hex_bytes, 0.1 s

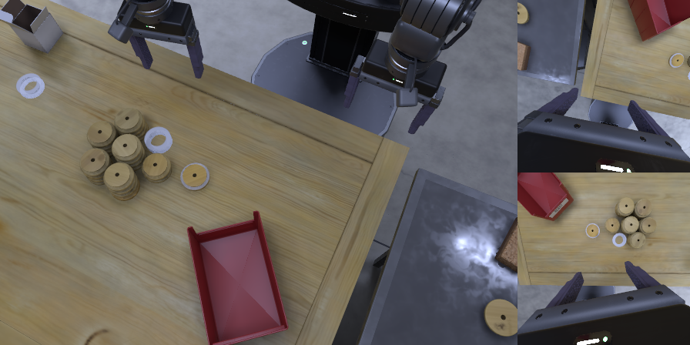R -176 677 491, 1 100 -3, -97 2 23, 92. L 205 662 377, 0 100 0, -90 0 44, 110. Camera 959, -2 93 37, 100 2 0

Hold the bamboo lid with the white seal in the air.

8597EF89F81681C72C29E800800800800800800000
